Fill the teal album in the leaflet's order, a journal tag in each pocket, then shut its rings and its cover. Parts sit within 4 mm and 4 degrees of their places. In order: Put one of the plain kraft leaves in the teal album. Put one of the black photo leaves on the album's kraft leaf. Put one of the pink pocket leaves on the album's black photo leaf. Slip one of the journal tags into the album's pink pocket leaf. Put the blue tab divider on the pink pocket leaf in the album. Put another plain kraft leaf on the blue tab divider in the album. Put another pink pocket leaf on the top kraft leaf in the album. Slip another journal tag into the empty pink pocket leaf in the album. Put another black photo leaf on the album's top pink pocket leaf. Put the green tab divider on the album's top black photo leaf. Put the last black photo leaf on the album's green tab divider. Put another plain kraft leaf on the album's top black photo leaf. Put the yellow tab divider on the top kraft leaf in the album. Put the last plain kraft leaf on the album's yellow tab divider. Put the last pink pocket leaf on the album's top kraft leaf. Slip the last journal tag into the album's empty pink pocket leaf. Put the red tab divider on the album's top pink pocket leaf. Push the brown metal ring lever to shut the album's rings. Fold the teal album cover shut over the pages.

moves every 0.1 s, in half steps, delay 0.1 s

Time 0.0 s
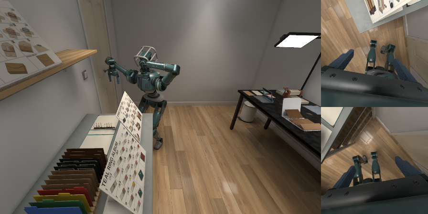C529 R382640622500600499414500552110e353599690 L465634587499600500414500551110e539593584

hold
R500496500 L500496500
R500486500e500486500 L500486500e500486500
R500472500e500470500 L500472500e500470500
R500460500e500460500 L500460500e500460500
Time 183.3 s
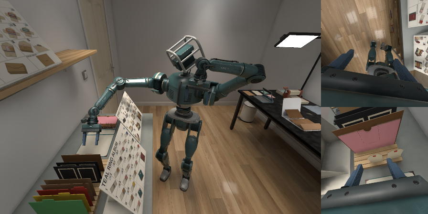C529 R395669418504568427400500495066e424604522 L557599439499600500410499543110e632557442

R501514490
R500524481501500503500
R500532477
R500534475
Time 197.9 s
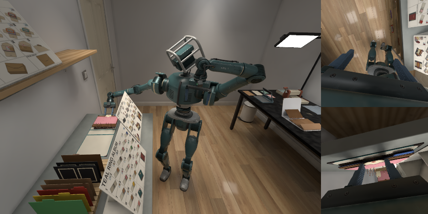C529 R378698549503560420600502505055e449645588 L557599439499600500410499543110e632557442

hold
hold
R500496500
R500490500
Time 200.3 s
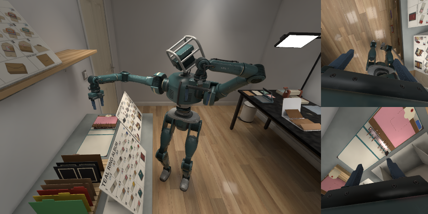C529 R384643494501600494536505593066e423601558 L557599439499600500410500543110e632557442

R502482477509488503500
hold
hold
hold
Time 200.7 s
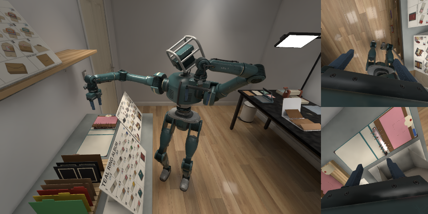C529 R385640489499600501529500596066e423598553 L557599439499600500410499543110e632557442

R500500500
B503501504
B512505516
B525510533
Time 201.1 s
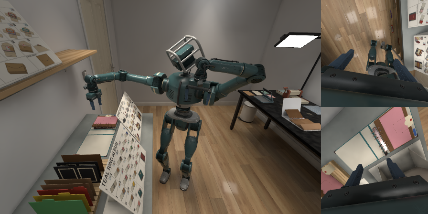C529 R385640487499600500528500596066e422599549 L558598438499600499410500543110e633557441

B538516550
B546520560
B550522565
B549521564
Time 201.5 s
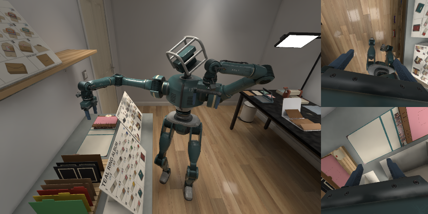C529 R393640443499600500513500599066e420598506 L571599421499600500404500528110e646557435

B545520559
B536516548
B525511534
B511505516
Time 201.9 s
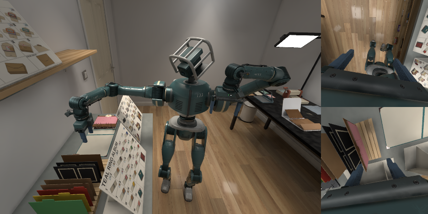C529 R409640397499600501496499600066e424598468 L588599405499600500401499512110e658557432

hold
hold
hold
hold
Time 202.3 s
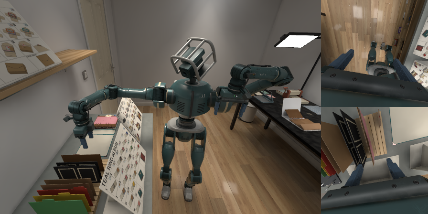C529 R410640395499600500495500600066e425598468 L589598405499600499401499511110e659557432

hold
hold
hold
hold
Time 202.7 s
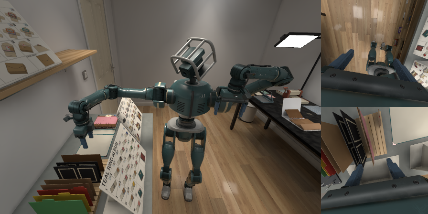C529 R410640395499600500495500600066e425598467 L590598405499600499401499511110e659557432

E499500
E485500
E459500
E429501
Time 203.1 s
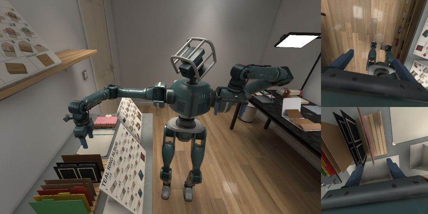C529 R410640394499600500495500600066e425598467 L590599404499600499401499511110e659557432

E412501
E416500
E441500
hold
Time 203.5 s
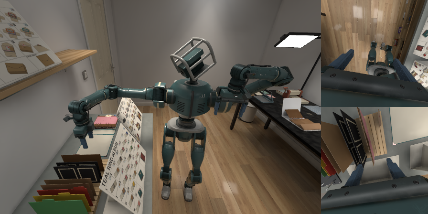C529 R410640394499600500495500600066e425598467 L590599404499600499401499511110e659557432

hold
hold
hold
hold
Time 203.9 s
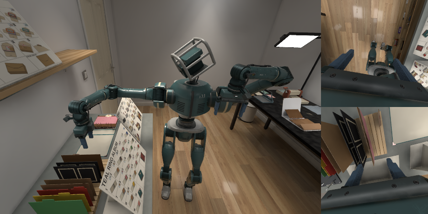C529 R410640394499600500495500600066e425598467 L590599404499600499401499511110e659557432

hold
R500500500500500500460
R500500500500500500460
R500500500500500500460
R500500500500500500460
R500500500500500500466
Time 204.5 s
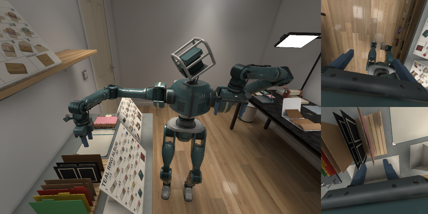C529 R410640394499600500495500600037e425598467 L590599404499600499401499511110e659557432

hold
hold
hold
hold
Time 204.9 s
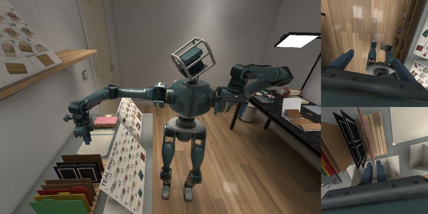C529 R410640394499600500495500600012e425598467 L590599404499600499401499511110e659557432

R494506492
R486514482
R473528467
R460540451499500498500
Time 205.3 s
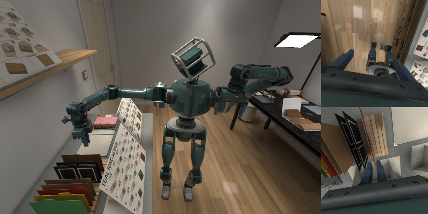C529 R407643391499600500495500600012e426598463 L590599405499600499401499511110e659557432

R456548444
R458550445498498500500
R469548458
R480546471
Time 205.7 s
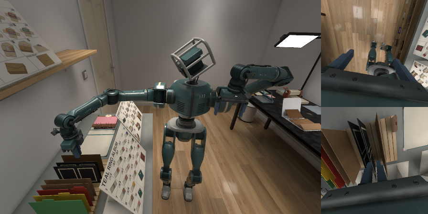C529 R399654380500600500494500600012e431600448 L590599404499600499401499511110e659557432

R491540486
R497534495
R498526500
R500518500
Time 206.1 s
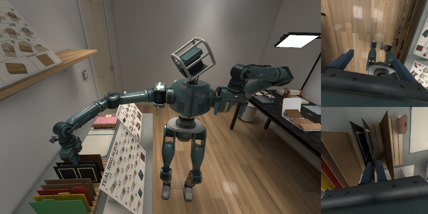C529 R397661378500600499494501600012e432603445 L590599404499600499401499511110e659557432

R500508500
R500502500
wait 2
R500500500500500500487
hold
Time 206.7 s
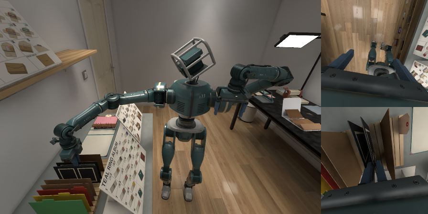C529 R397662378500600499494501600012e432603445 L590599404499600499401499511110e659557432

hold
hold
R500496500
R500490500
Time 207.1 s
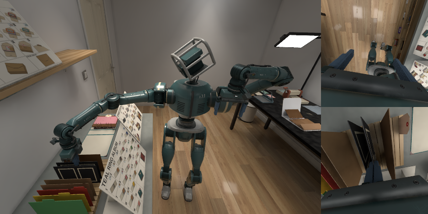C529 R397662378500600499494501600000e432603445 L590599404499600499401499511110e659557432

R500480500
R500464500500500502500
R502448499498500508500
R506432499499500520500
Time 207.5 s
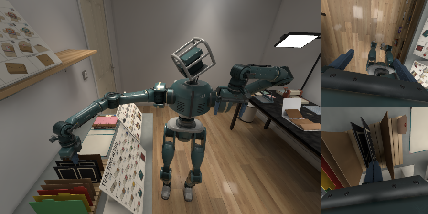C529 R397656378499600499494501600000e431600447 L590599404499600499401499511110e659557432

R510416500499500531500
R512402501499500541500e495454532
R514394501499500549500
R515392499498502553500
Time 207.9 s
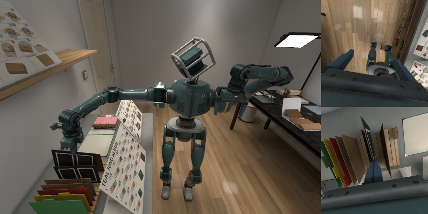C529 R400637378473596497494501600000e430591453 L590599404499600499401500511110e659557432

R515392499496502550500
R516390500496500550500
R516390500498500551500
R518392500499500549500
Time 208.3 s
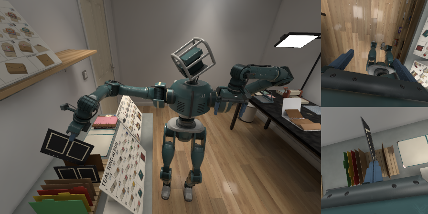C529 R403614378439579495494502600000e432584454 L590599404499600500401500511110e659557432

R516406500499500541500
R510432500499500531500e515470495
R506458499500502518500
R502482500500502508500
